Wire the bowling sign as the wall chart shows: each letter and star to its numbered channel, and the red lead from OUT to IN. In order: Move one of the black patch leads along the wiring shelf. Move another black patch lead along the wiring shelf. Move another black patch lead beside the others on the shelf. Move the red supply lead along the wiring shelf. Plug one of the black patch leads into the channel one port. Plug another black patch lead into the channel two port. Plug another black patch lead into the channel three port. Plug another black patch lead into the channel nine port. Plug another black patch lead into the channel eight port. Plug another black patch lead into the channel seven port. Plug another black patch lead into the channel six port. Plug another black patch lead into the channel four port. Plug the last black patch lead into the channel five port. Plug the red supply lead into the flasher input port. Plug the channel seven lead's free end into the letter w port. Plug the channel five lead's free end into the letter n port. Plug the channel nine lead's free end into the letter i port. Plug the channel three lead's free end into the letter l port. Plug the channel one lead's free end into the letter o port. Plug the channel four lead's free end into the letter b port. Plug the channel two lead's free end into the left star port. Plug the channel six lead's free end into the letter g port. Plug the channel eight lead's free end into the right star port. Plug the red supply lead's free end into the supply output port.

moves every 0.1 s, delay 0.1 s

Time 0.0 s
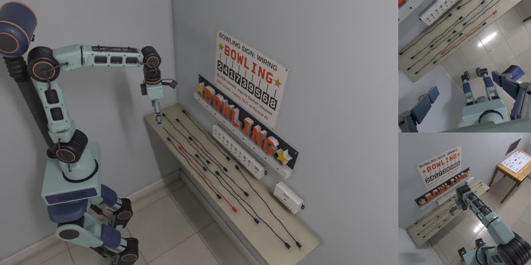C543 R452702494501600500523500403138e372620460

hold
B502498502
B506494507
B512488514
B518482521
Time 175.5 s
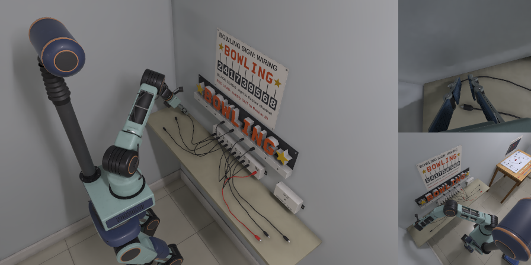C543 R476783606548581533556500417022e448673514

hold
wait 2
R502505507502500498478
R504511513503500496500
R503514511503500495500
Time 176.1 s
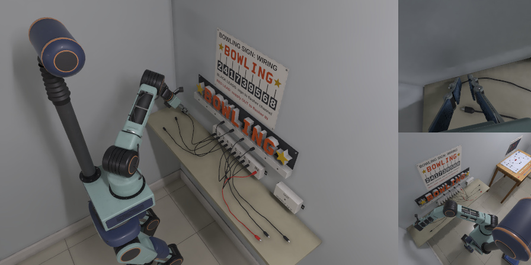C543 R477785609550579535556500417012e447676516

R502511507503500496500
R501508504502500497500
R501507502
R500505500
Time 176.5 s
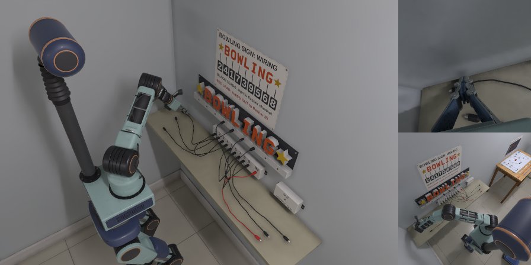C543 R478790611554576536556500417000e444680518

R499502499
R497501498499499502500
R495501497498500504500
R493500495496500507500
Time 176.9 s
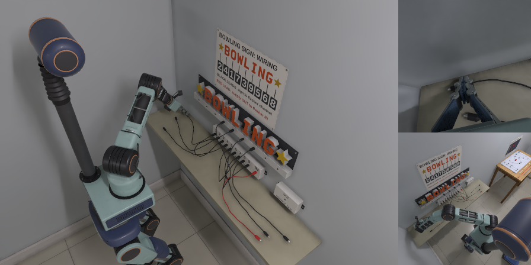C543 R477790610552577536557500418000e444680518

R492500494493500510500
R492499495492500512500
R493500495491500513500
R494500497492500512500
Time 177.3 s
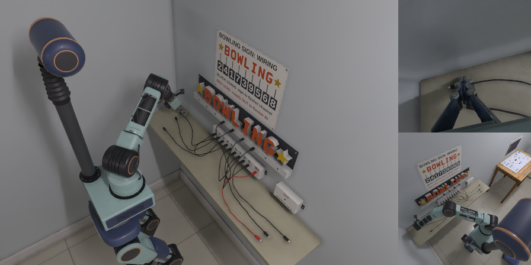C543 R473790608540588528556500417000e451680516

R496499498493500511500
R499494499493500510500
R501488500492500511500
R499483500492500512500
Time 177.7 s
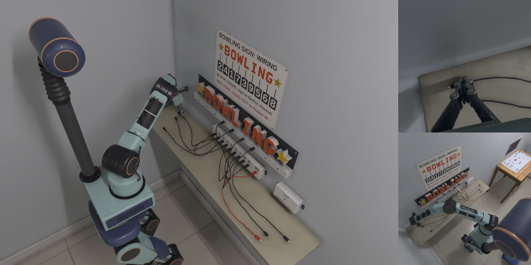C543 R472788607525595517556500417000e458685515

R497483498493500511500
R497489498496500506500
hold
hold
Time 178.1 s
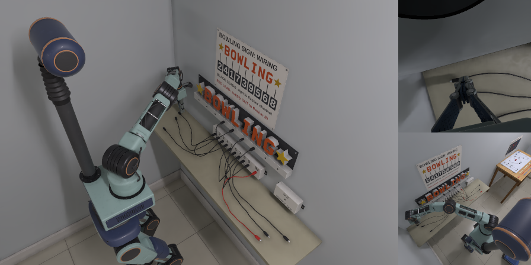C543 R471782606512599509556501417000e460690516

R501500500500500500500
hold
hold
R497490498500500500522
